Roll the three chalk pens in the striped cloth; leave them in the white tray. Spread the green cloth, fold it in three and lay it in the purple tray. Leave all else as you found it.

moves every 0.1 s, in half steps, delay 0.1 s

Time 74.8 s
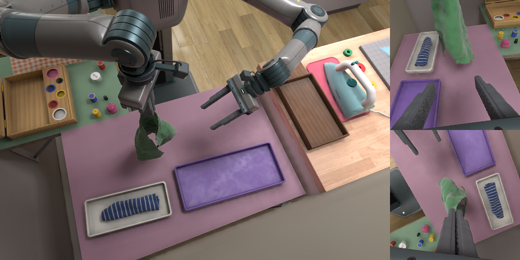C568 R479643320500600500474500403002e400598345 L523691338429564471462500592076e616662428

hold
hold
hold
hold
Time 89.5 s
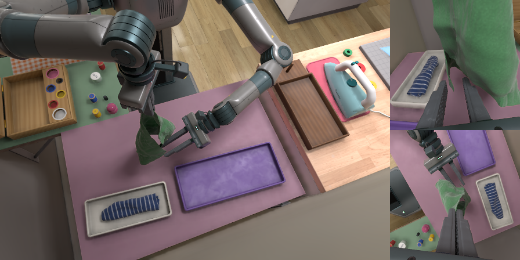C568 R479643320500600500475500403002e400598345 L483718314420543458454500589030e593689407

hold
hold
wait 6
L495498496
L492498491
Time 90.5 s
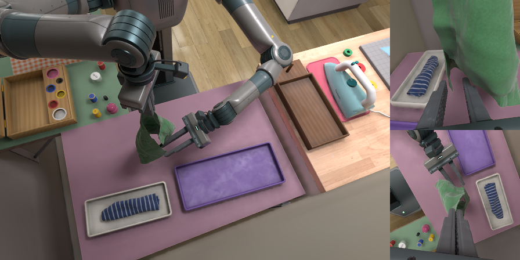C568 R479643320500600500475500403002e400598345 L483718314420543458454500589030e593689407

L490498487
L490498487
hold
hold
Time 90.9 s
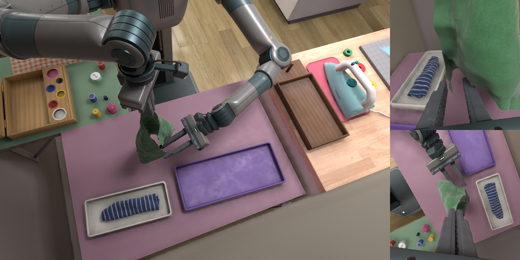C568 R479643320500600500475500403002e400598345 L482718312420543458454500589030e591689405

L499498502
L499498502500500500490
L499498502500500500470
hold
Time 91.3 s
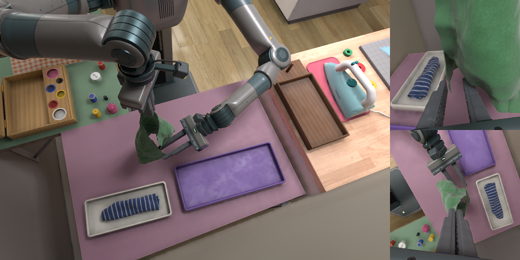C568 R479643320500600500475500403002e400598345 L481718311420543458454500589028e590689405

hold
hold
hold
hold
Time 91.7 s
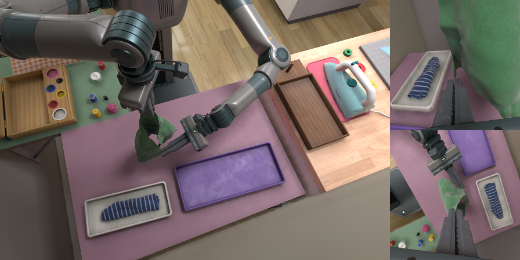C568 R479643320500600500475500403002e400598345 L481718311420543458454500589002e590689405

hold
hold
hold
hold
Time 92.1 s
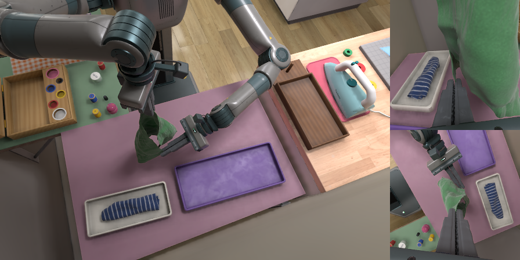C568 R479643320500600500475500403002e400598345 L481718311420543458454500589002e590689405

hold
hold
hold
hold
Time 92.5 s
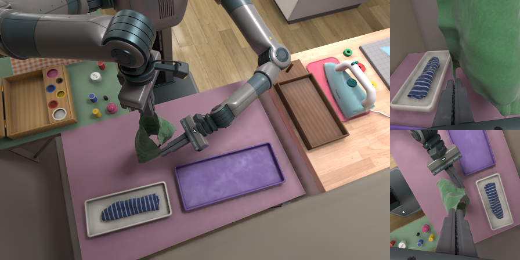C568 R479643320500600500475500403002e400598345 L481718311420543458454500589002e590689405

R495498506501496498500 L501496508
R493498510501488498500 L505494514501502496500
R487498518501476496500 L510488527503504492500
R479496525501462496500e471508499 L515480541504508488500
R471494536502448494500 L522474558506512482500
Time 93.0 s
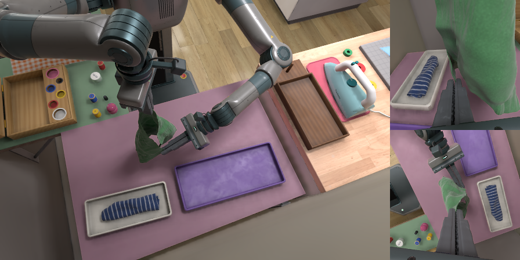C568 R477643321501600500483501401002e399599344 L482717314420545460455501589002e591687405

R463494543503434492500 L528466570507516478500
R458494551503422490500 L537462582507518473500
R452496554504414488500 L538458590509520472500
R451498556504408488500 L540456594508520469500
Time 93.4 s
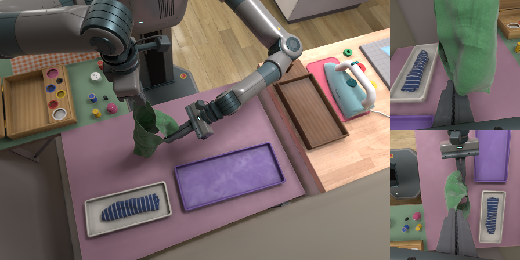C568 R472643328506600502520501402002e391601344 L487712325424556468463502593002e597678407

R450502558504406488500e440528503 L540454597508522469500
R450508558501406488500e437520511 L542452598509522467500
R450516558500408487500e434526511 L543452599511522468500
R450524558497408483500e436544505 L541450600511522468500
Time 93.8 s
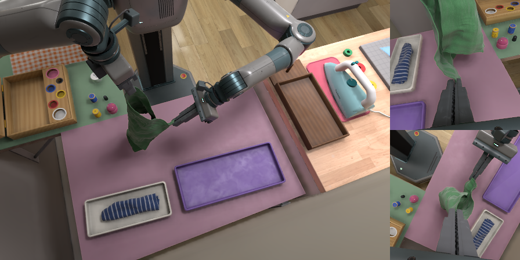C568 R463643336510599508567499426002e380606345 L494705340432570479474504596002e603665410

R451532556497408483500e437556501 L541450600511522468500
R451538553497408480500 L541448600509522467500
R451542553496408482500 L541446600509522467500
R454544556495408479500 L538448600509522467500
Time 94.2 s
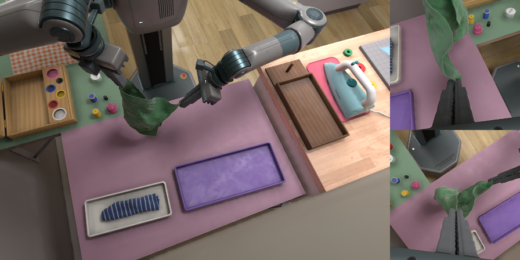C568 R455649345515598512594490469002e369614346 L500697356443582490485502599002e606652412

R457546558493408480500e445564507 L535448601511522468500
R462550559492410477500 L532452598511522468500
R465552561489410477500 L526454596511522468500
R469556562491410476500 L523458594511522468500
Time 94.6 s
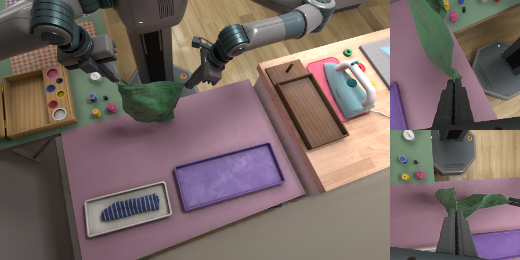C568 R448657354519597517595478520002e359625347 L506689371458591500497499600002e607639414

R474558563489410474500e455564514 L518462593511522468500
R476560562487410473500e455562517 L515464591511520468500
R479560562487414473500e456558520 L513466590510520470500
R480556560489420474500e465558517 L512468581509518472500
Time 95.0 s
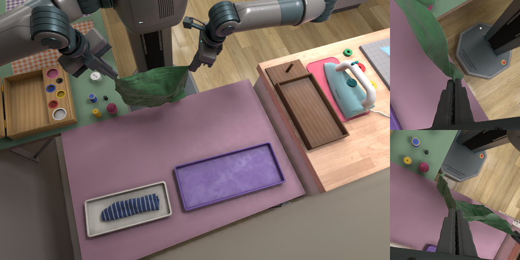C568 R444667364524595521569468564002e351635349 L509683386475597509507493599002e603628413

R482550554489430477500e472556514 L511472573508518476500
R488538543491442481500 L510476557507514480500
R491530533493456485500 L510482544506510485500
R495518521496470492500 L506488532504506488500
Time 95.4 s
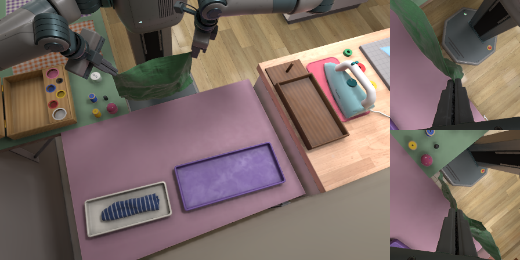C568 R441675372526593526535466587002e345644352 L510678397490598514515487598002e599619411

R498510513498484496500 L505492521502504494500
R501504508498492499500
R501500506
hold
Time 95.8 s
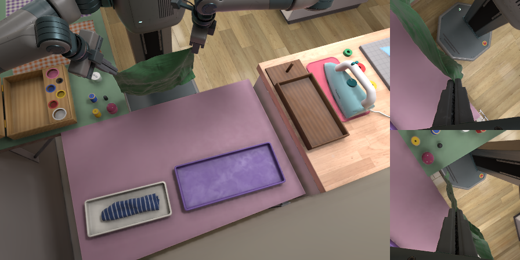C568 R440677374526593527525466591002e344647352 L511677400494599516517485597002e597616411

hold
hold
hold
R503498502
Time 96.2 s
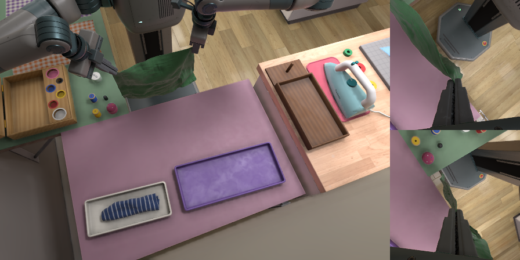C568 R440677374526593527525466591002e344647352 L511677400494599516517485597002e597616411

L503500502
R505498504
R503498502
hold
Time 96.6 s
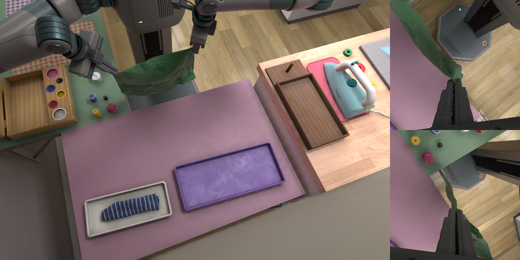C568 R440677374526593527525466591002e344647352 L511677400494599516517485597002e597616411

hold
hold
hold
hold
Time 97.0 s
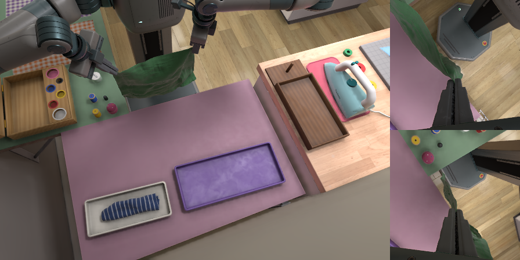C568 R440677373526593527525466591002e345647352 L511677400494599516517485597002e597616411

hold
hold
hold
hold
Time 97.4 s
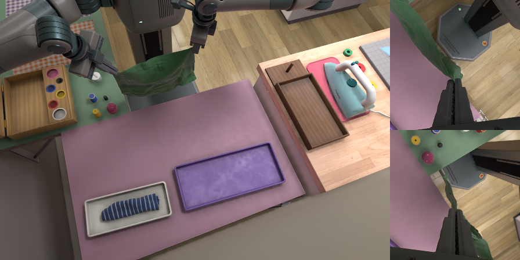C568 R440677373526593527525466591002e345647352 L511677400494599516517485597002e597616411

hold
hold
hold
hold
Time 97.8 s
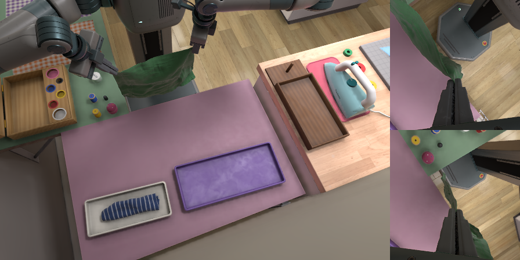C568 R440677373526593527525466591002e345647352 L511677400494599516517485597002e597616411

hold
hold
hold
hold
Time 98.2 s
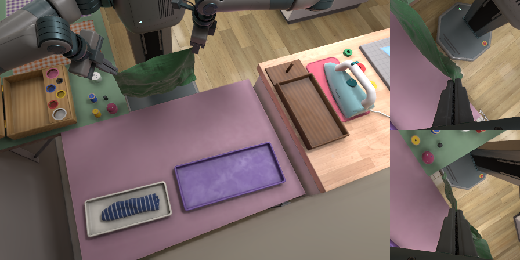C568 R440677373526593527525466591002e345647352 L511677400494599516517485597002e597616411

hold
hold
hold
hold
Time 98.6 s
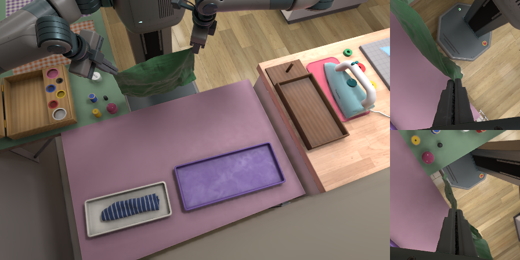C568 R440677373526593527525466591002e345647352 L511677400494599516517485597002e597616411

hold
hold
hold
R501510506 L501510506
R498524506503500500500 L501524506503502500500
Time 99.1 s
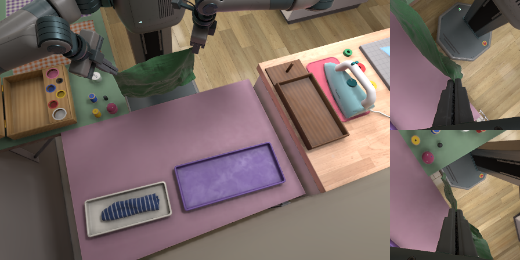C568 R440677373526593527525466591002e345647352 L511677400494599516517485597002e597616411

R497552508504500501500 L501552508506502502500
R495574506508500503500 L502576511508500503500
R497592500509502504500e487544510 L505594504509498504500
R503598490509504504500 L512598491509496502500
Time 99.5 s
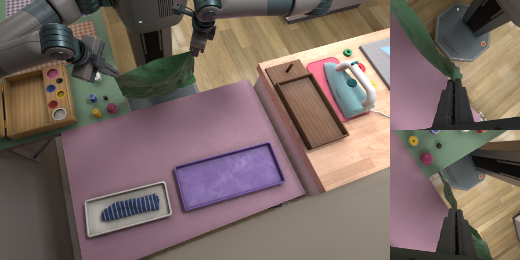C568 R440684374526592529525464590002e343650353 L511684401493598518517483597002e598621409

R513592462508510506500 L519592464509492502500
R524584438508516509500 L526584437506488499500
R531576414510522510500 L534576413505484496500
R537574400509524512500 L539574400505480496500
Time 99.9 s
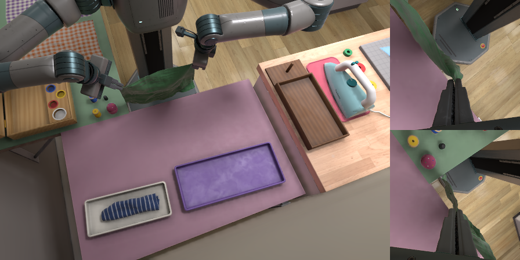C568 R441699369524591534530460586002e343658353 L513699396491597524514478596002e600633407

R540574395510526513500e551532465 L540574395505478496500
R540576395510528513500 L541576394505478496500
R540578395510530513500 L541578394505476494500
R540580395509530514500 L541580394505476494500
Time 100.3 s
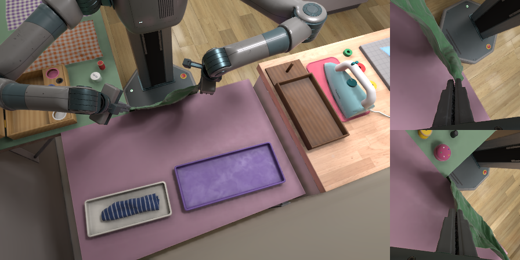C568 R447712353523590537545456578002e351664348 L520712379490596527502473596002e599642405

R540580393509530514500 L538582394506476495500
R540580393511530516500 L540582395506476495500
R539578397511530516500 L539578397506478495500
R538576401511530516500 L538576401506478495500
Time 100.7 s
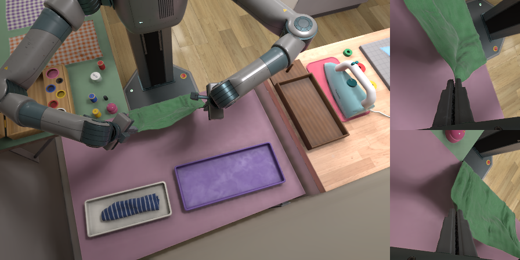C568 R453724337522589539558456568002e362670343 L525724364489595529491470595002e595651400

R535572409511526516500e588524468 L533570408506480495500
R533566415512524514500 L531566414508480496500
R530558425512522514500 L526560425510484497500
R526552435510520513500 L523554435510486497500
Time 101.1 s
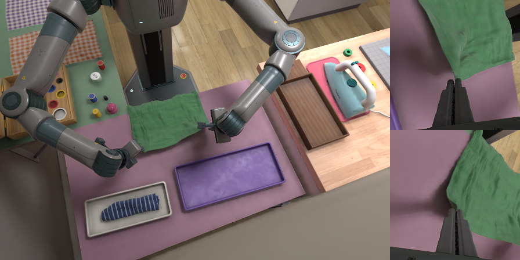C568 R460738320520588544573457553002e375675338 L532738346488593534477464591002e587659394

R521542448510516510500 L518544449510488497500
R516532462508510509500 L513534462508492499500
R512520477505506506500 L508522476506494499500
R507512488504504505520 L505510486503496500520
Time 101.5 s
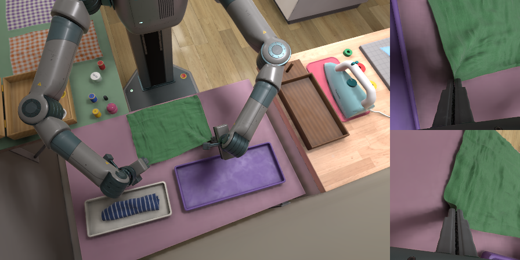C568 R463746310519586548580458542002e388678335 L536746337486591539470459586002e577665388

R505502494 L505500494
R502492494499502502500 L504492495498500499500
R499482484494502498500 L508480489494500498500
R499466477490502497500 L512466484488500496500
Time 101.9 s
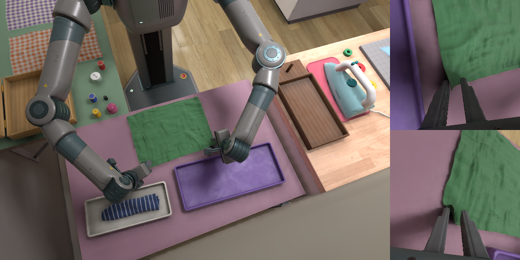C568 R464748308518585549582459540022e392679334 L537748335485591540469458585022e574666386

R499446482482502494500 L513448490480500493500
R496432495475504494500 L509434502474504491500
R491432518472512494500 L499432524472520494500
R487440540472522497500 L487438545472540497500
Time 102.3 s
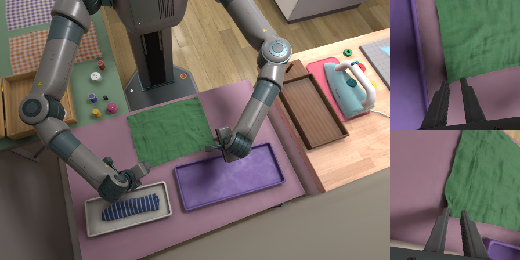C568 R464741304521588542581461543022e387675334 L539741332489594532468467589022e579660388

R486458559480538503500 L478460561478570503500e546460529
R485478571488552509522 L473478570485594507522
R483492577496564512500 L473494574493612510500
R482500579499568514500 L471500576497620510500
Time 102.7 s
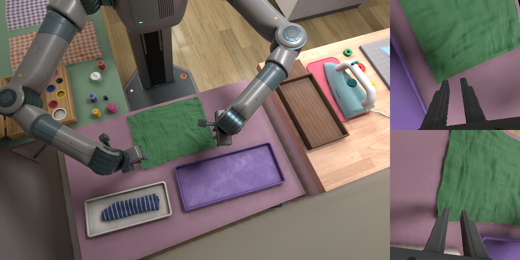C568 R462733312526593525589467533024e371670338 L536733340497598520499480598027e588652394

R482500579501570516500e448490524 L471502576497624510500
R482502579503570517500e463486517 L469502576497624510500
R482502579503570517500 L470502577497624510500
R481502580503570517500 L470504575497624510500
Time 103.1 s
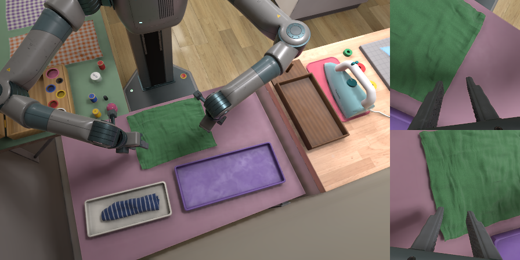C568 R458734324525596514597475496044e361669343 L531734352505598517562484576044e590652396

R481504580501572516500 L470506575497626510500
R479506579501572516500 L468508573497626510500e510504507
R478508581501572516500 L467508575497626510500e510502507
R478510581503570517500 L467508575497624510500e510502507
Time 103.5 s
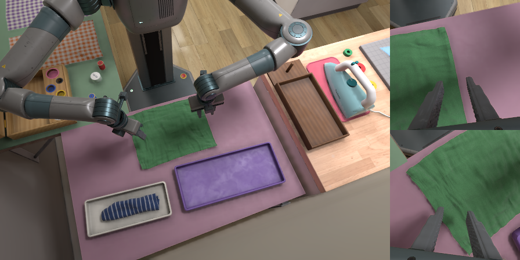C568 R455735337520598505589483458044e357668345 L525735364509599509598489517044e592652398

R478510581501570518500 L465510574497624510500e510504507
R478510581501570518500 L465510574497624510500
R479510579501570518500 L466510572498622509500
R479508576501566516500 L466510569498616509500
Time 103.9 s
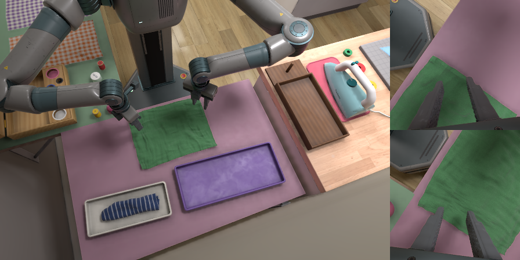C568 R451736350512599499567491427044e359669344 L519736376508600501586494449044e594652399

R482506564500556513500 L470508560498596509500
R485504551500542510500 L478506546500574507500e506500505
R492504531501526506500 L486502529499544504500e505498504
hold
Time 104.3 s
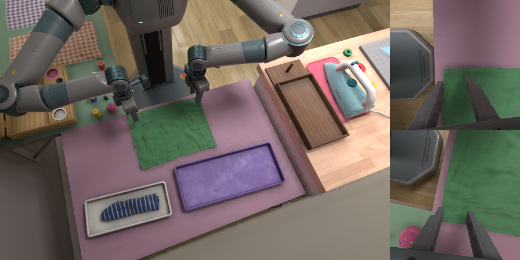C568 R448738360503600496540495408044e364672342 L514738386502600497544496410044e595654400

hold
R500498503 L500500503500502500500
L500500503
hold
R495506504 L499506504
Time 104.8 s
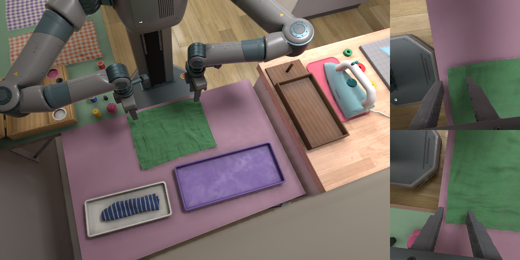C568 R447738362502600497535496406044e365673342 L514738387501600496535496406044e595653400

R488520506 L498520509
R480540510499502502500 L498540513500502500500
R480556510 L498558513
R483562510 L497562510
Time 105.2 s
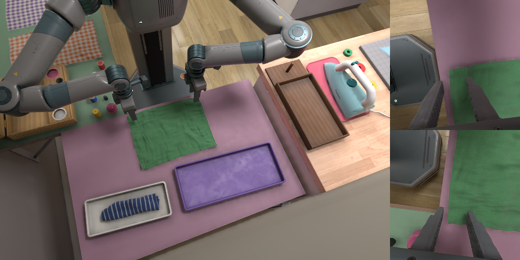C568 R445742363502600496535496406044e363675343 L513742388501600496534496406044e594656400

R489552504 L500554507
R496534499 L500536500
R501518496e497502500 L502518497
R504506491 L504508491
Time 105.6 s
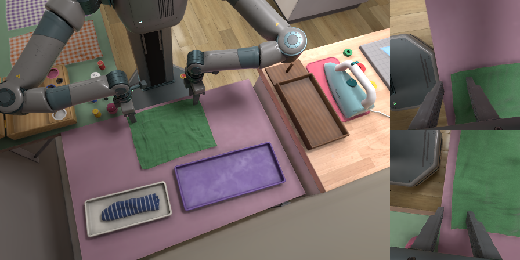C568 R443751363501600496534496406044e361680346 L513751389501600496534496406044e594663400

R506504485 L506504485
R508504479500500500488 L508504479500500500488
R510504473 L510504473e502494501
R509502477498500499485 L511504476498500499484e500494500
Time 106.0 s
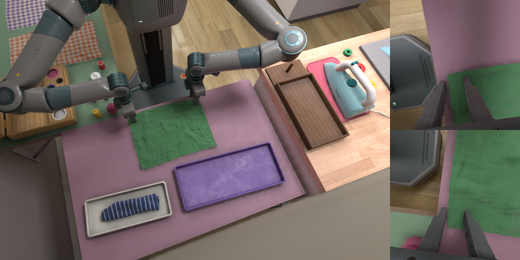C568 R444751361501600497534497406032e361679345 L514751387501600497533497406033e594663400

R507502483 L507504483e503492500
R505504494498500499491 L505504494500500500492
R502504497500500500491 L502504497500500500492
R502504501500500500495 L502504501500498500495
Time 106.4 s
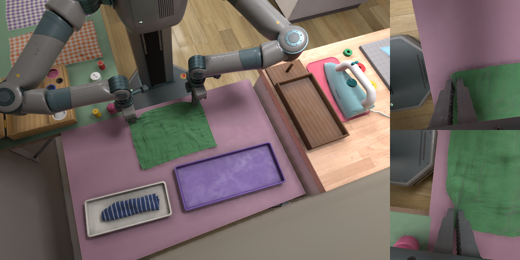C568 R445751358501600496534496406006e362678345 L515751384501600497533496406008e594662400

hold
hold
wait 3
R502490497504500501500 L502490497503500502500
R504472491509500502500 L504474491508500503500
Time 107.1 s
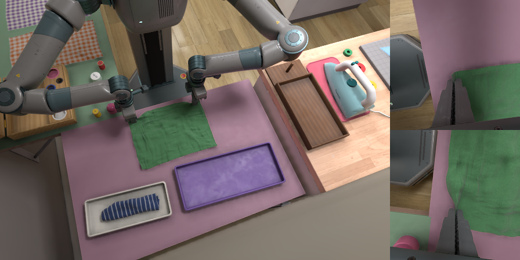C568 R445751358501600496534496406002e362678344 L515751384502600496534496406003e594662400

R509448477516500505500 L509448477515500506500
R513428465521500508500 L515426466522500507500
R520428450532500511500 L521424448532500511500
R524438433539500514500 L526438432539500514500
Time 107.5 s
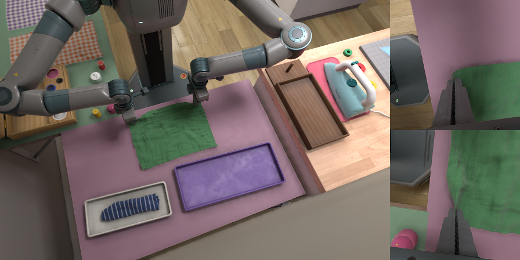C568 R446745355499600503534504406002e363674343 L516745381499600503534503406003e596657401

R530462423550500517500 L528464419549500518500
R532484417553500519500 L527486416553500519500
R529508427551500518500 L525508426550500520500
R524522438544500515500 L521522438544500518500
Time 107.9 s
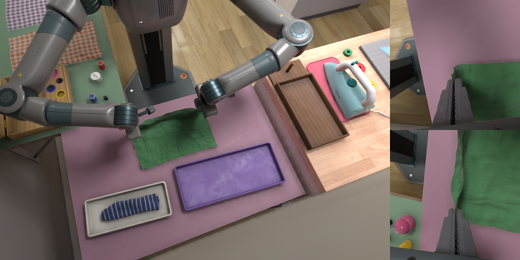C568 R451737343490595529532531411002e374671337 L521737369490595529533530410003e594655399

R517534457533500512500e585512479 L516536455535500513500
R510542470526500509500e572506484 L513542470527500510500
R507542480517500507500e558504488 L509542482518500506500
R504538488511500506500 L506538492510500503500
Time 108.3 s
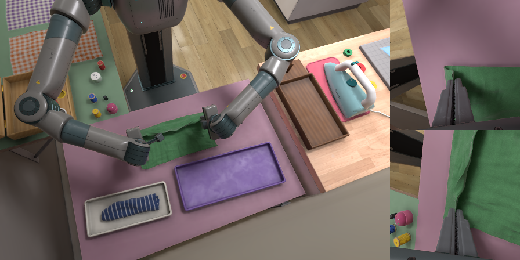C568 R454742334483585550529553420002e388673334 L524742359482585550529553420003e585664393

R504526495 L502526497
R500514497499500502513 L501514498500500500512
R503504492486500495500 L504504491488500496500
R507500483473500490500 L509500482474500491500
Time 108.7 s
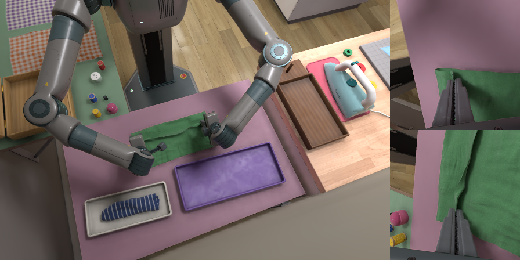C568 R455747332481582554528557423011e393674333 L524747358480582554528557423011e582668391

R511494471455500484500 L511494471455500484500
R514482461443500480500 L514484461441500479500
R520464450439500478500 L517466450438500479500
R524450441445500480500 L521450438444500481500e525432513
